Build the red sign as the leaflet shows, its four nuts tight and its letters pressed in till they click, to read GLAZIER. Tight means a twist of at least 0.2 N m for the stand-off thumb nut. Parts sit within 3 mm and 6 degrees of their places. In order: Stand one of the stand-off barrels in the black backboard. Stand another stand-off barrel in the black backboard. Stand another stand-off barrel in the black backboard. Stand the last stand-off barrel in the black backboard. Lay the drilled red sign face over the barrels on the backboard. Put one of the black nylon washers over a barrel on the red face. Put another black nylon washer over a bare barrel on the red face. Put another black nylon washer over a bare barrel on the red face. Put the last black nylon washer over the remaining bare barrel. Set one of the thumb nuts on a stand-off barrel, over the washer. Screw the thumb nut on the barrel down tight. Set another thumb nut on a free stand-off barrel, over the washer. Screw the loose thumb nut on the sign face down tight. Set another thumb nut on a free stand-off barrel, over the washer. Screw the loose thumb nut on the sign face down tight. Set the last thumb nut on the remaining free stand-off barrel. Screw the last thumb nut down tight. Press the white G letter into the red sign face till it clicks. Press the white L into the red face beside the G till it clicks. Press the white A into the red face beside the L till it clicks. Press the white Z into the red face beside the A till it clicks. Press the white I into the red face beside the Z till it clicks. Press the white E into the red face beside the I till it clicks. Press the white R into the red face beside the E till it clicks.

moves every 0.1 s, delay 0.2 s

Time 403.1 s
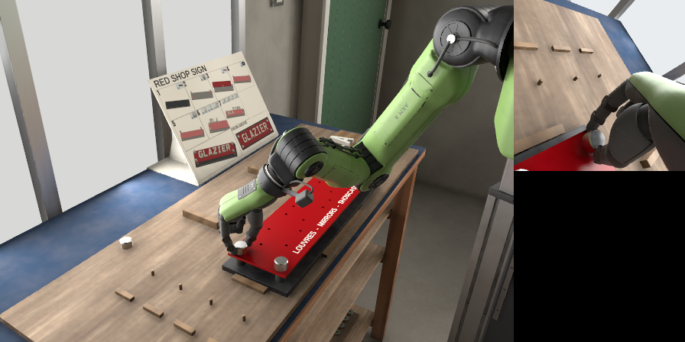C527 R493629423499599513400500496006t506532624i524560626m507545570r490541562e562610471

Rt510514495i496487495
hold
Rt503498500i498502500
Rt501495500i499505500
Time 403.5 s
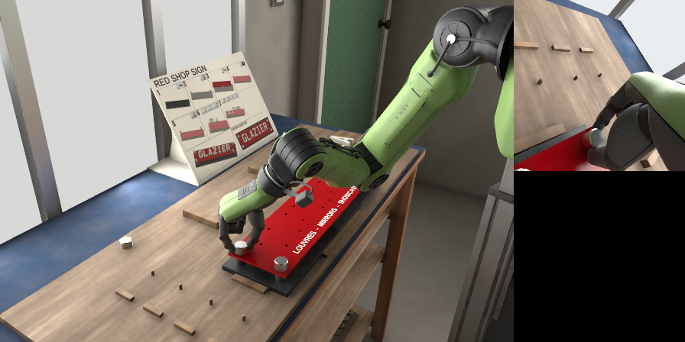C527 R494629423499599513400500496009t513530624i516562626m507545570r490541562e562610471

Ri500505500
Rt495498500i505502500
Rt489502500i511498500
Rt486506500i514494500
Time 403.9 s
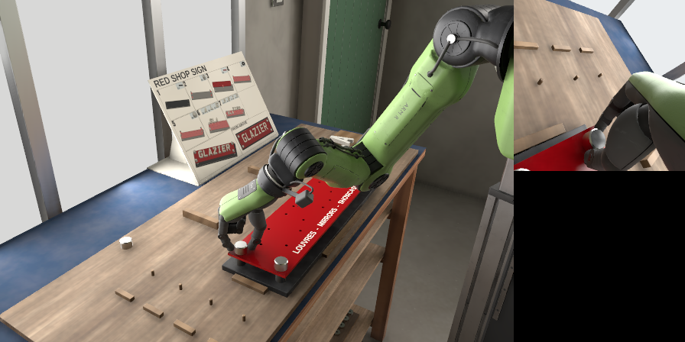C527 R494629423499599513400500496016t514525624i516567626m507545570r490541562e562610471

Rt489508500i510493500
Rt497509500i502492499
Rt506512499i495489497
Rt511513498i493486496
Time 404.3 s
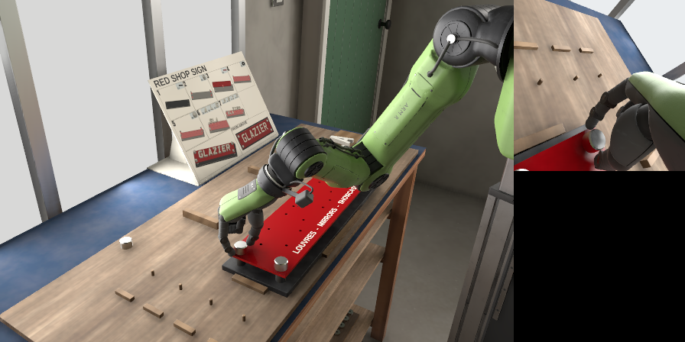C527 R494629423499599513400500496009t500530625i530562626m507545570r490541562e562610471

Rt512508499i494490497
hold
Rt512508499
Rt512509498i495490496
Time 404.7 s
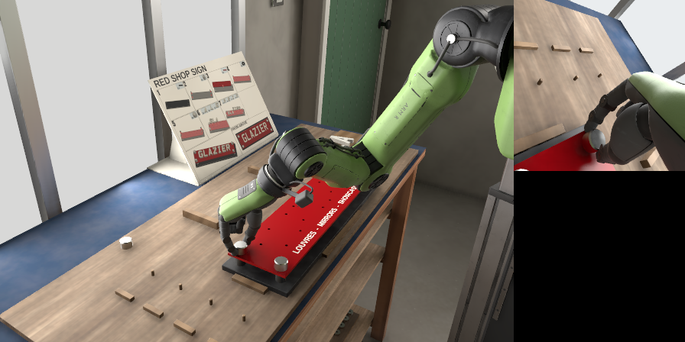C527 R493629423499599513400500496002t503534624i527558626m507545570r490541562e562610471

Rt512510497i494489495
Rt513511496i494489495
Rt512512496i494488495
Rt512513495
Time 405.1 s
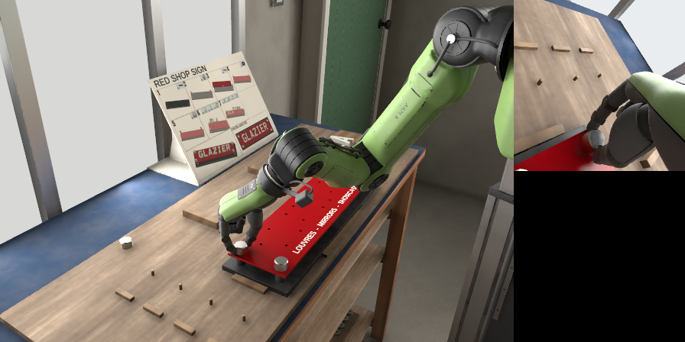C527 R493629423499599513400500496006t506532625i524560626m507545570r490541562e562610471

hold
Rt505499500i498501500
Rt504496500i499504500
Rt503496500i499505500
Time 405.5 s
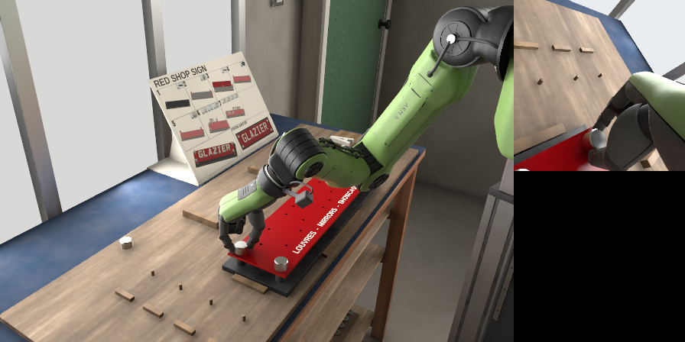C527 R493629423499599513400500496010t511529624i517562626m507545570r490541562e562610471

Rt498497500i503503500
Rt491500500i508500500
Rt487504500i513496500
Rt487507500i512493500
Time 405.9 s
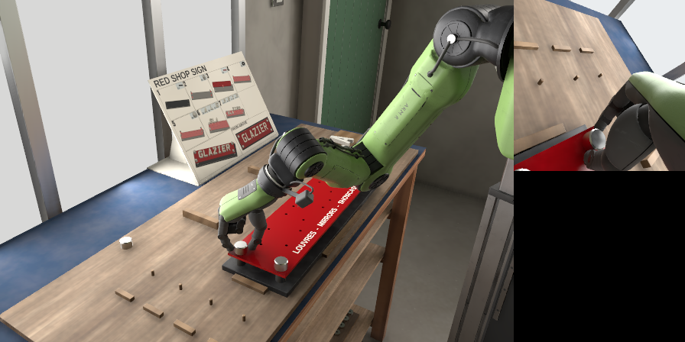C527 R494629423499599513400500496016t513525624i518567626m507545570r490541562e562610471

R500500500t494509500i506492499
Rt503511500i498490498
Rt509513498i493487496
Rt511512498i493487496
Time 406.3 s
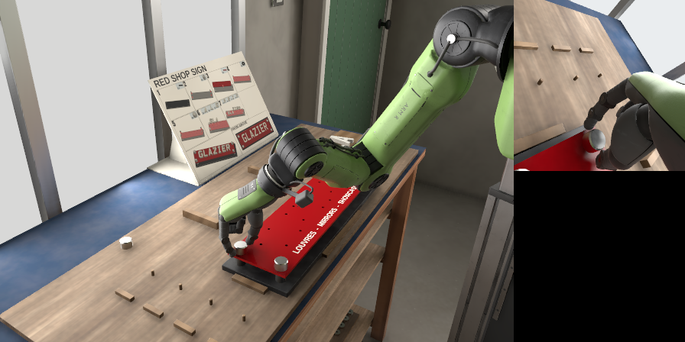C527 R494629423499599513400500496005t500533624i530559625m507545570r490541562e562610471

Rt511508499i494490497
Rt512508499
Rt512508498i494490496
Rt513509497i494490495
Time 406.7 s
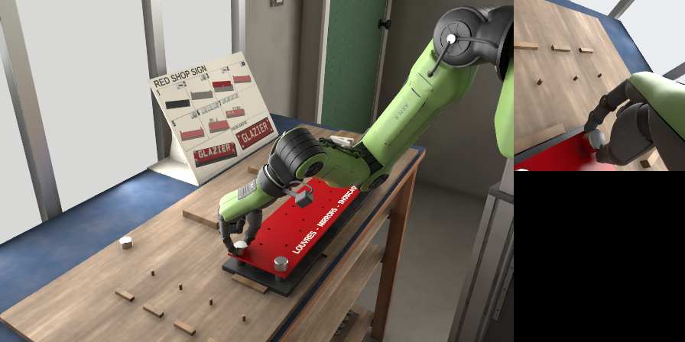C527 R493629423499599513400500496001t502535624i528557626m507545570r490541562e562610471

Rt513510497i494490495
Rt513511496i494489495
Rt513512496
Rt513513496i496488496
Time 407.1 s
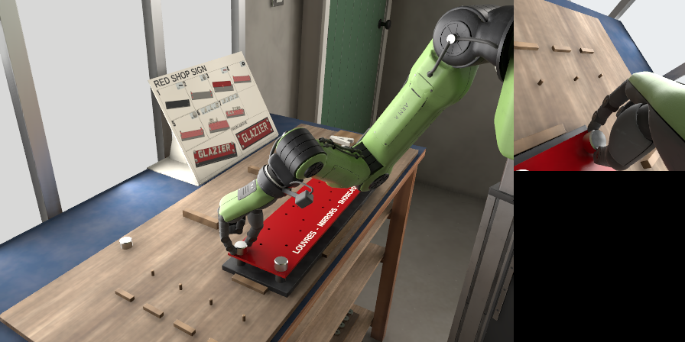C527 R493629423499599512400500496006t505532624i522560626m507545570r490541562e562610471

hold
Rt508497501i497504500
R501499502t508494501i499506500
Rt504495500i501505500
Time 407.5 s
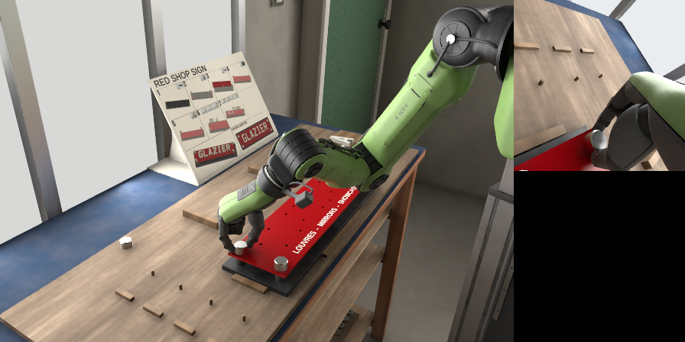C527 R493629423499599512400500495008t507530623i517561626m507545570r490541562e562610471

Rt495498500i506502500
Rt488503500i511497500
R500499499t486507500i513494500
Rt491508500i509492500
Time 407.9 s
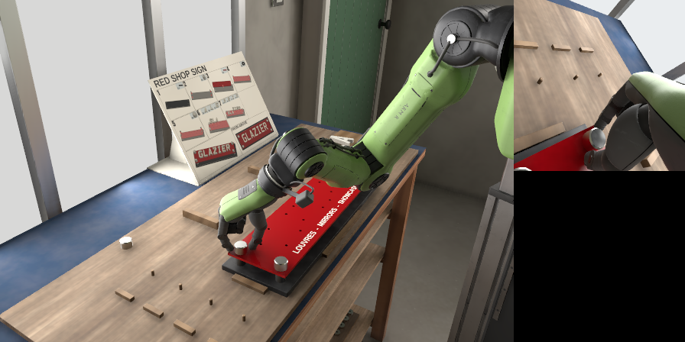C527 R494629424499599513400500496016t512525624i518567626m507545570r490541562e562610471

Rt499509500i501491499
R500500500t508512499i495488497
Rt511513498i493486495
Rt512508499i494489496
